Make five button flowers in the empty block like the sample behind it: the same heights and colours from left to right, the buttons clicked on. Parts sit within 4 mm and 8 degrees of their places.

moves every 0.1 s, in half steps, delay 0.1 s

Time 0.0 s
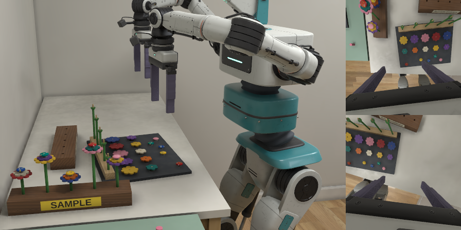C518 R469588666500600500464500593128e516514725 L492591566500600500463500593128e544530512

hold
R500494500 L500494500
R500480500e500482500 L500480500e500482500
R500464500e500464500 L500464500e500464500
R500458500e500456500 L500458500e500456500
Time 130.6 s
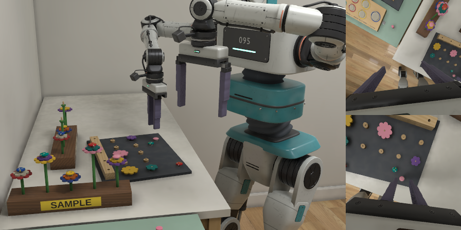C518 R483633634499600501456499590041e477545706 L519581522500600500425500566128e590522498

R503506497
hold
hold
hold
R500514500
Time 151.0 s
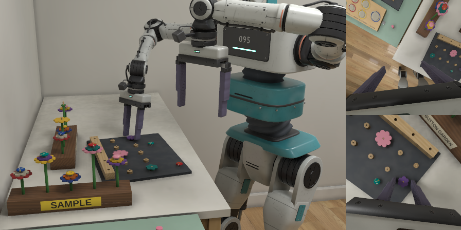C518 R460644635490599488424500565053e481549711 L519581522500600500425500566128e590522498

hold
R500498500500502500473
hold
R500500500500500500500
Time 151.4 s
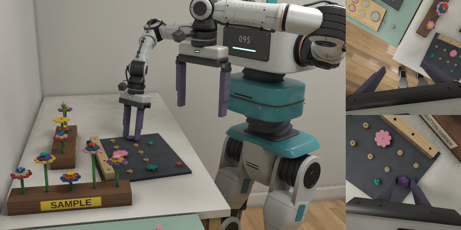C518 R460644634490599488425500566053e480549711 L519581522500600500425500566128e590522498

R500500500
hold
hold
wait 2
R500482500
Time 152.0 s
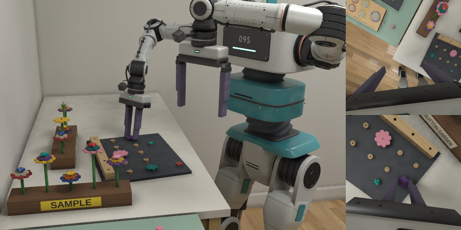C518 R460644634490599488425500566036e480549711 L519581522500600500425500566128e590522498

R497462497
R480444482500502500500
R460432467500504500500
R446426454500504500500e468476459 Le499500502
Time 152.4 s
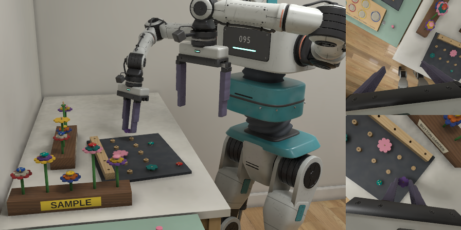C518 R457635632489599488425500567036e481548711 L519581523500600500425500566128e590522498

R441428447500506500500
R437428445502506501500
R437430445502506501500
R434430446500506500500
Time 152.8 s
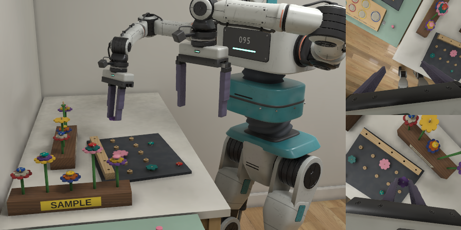C518 R444618620489599489428500570036e474542701 L519581522500600500425500566128e590522498

R432432447500506500500
R430434446499506502500e478464433
R427436447499506502500
R422438449499504502500
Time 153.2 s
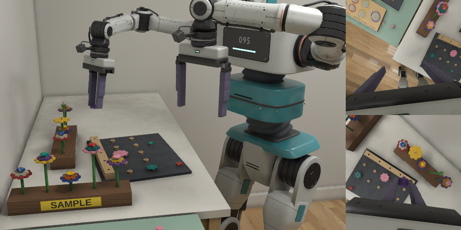C518 R429604609489599489431500573036e467536686 L519581522500600500425500566128e590522498

R418444452499504502500
R417454456499504502500
R418466463501504503500
R438492476501504503500
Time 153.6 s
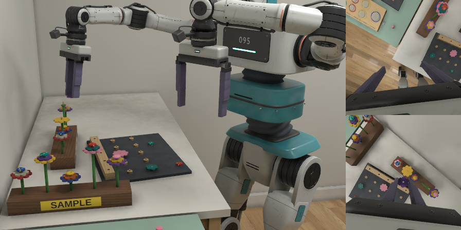C518 R414593599490599489433501574036e464531668 L519581522500600500425500566128e590522498

R462512487
R479514497
hold
hold
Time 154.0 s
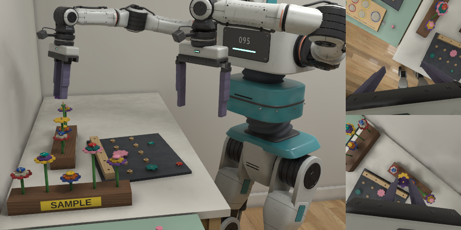C518 R404593596489599490434500575036e464533657 L519581523500600500425500566128e590522498

hold
hold
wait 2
R500520500
R500540500
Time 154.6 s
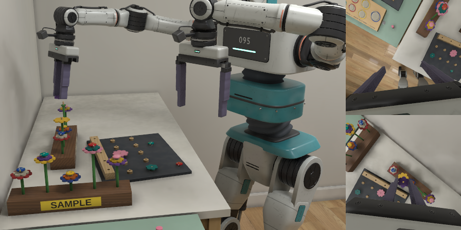C518 R404593596488599490434500575036e464533657 L519581522500600500425500566128e590522498

R500560500e499516508
R501570498
R500560500
R500540500
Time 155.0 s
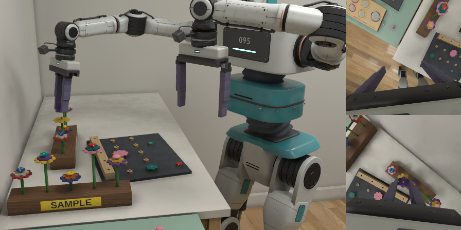C518 R405607596488599490434500575036e463537658 L519581522500600500425500566128e590522498

R500526500
R500520500
R500512500
hold
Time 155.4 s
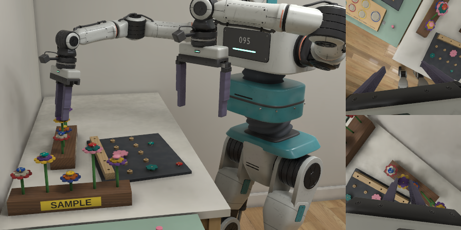C518 R404612596488599490434500575036e462540658 L519581522500600500425500566128e590522498

hold
R499502502500500500511
hold
hold
hold
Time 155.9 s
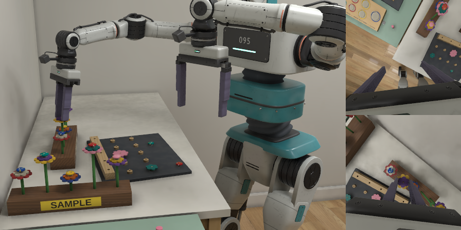C518 R404612596488599490434500575036e462540659 L519581522500600500425500566128e590522498

hold
hold
R500490500
R500474500
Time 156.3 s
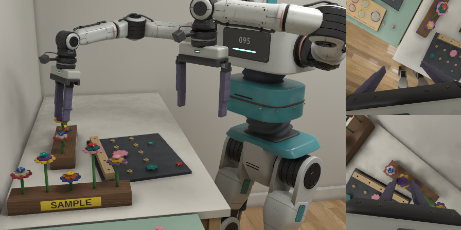C518 R404612596488599490434500575047e462540659 L519581522500600500425500566128e590522498

R518468504500496500500
R552478512500490500500
R580496523500486500500
R594512529500482500500e510494584
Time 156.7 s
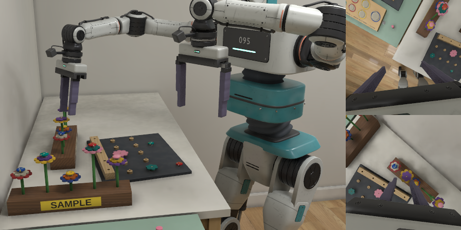C518 R409607597488599489432500573047e463538664 L519581522500600500425500566128e590522498

R602524531500476500497e513500578
R604532532501474498500e515510573
R603534534499472497500e517514565
R601536535499470497500e519512559
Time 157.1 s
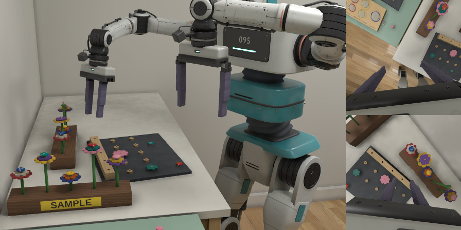C518 R434613604490599487419499559047e466538682 L519581522500600500425500566128e590522498

R601538535501468498500
R601540535501468498500
R598540536501466498500
R597542537501466498500
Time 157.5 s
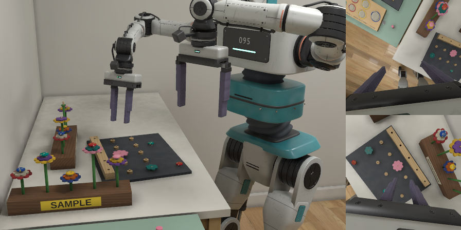C518 R453620611492599485409499541044e470541694 L519581522500600500425500566128e590522498

R595542537501466498497
R590540534501466498500
R573538528501472498500
R546534519501482498500
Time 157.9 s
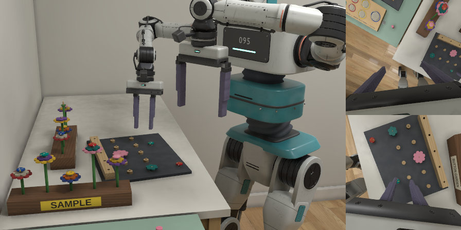C518 R475630620497599484401499513044e475546703 L519581522500600500425500566128e590522498

R523524508501492498500
R507512503
hold
hold
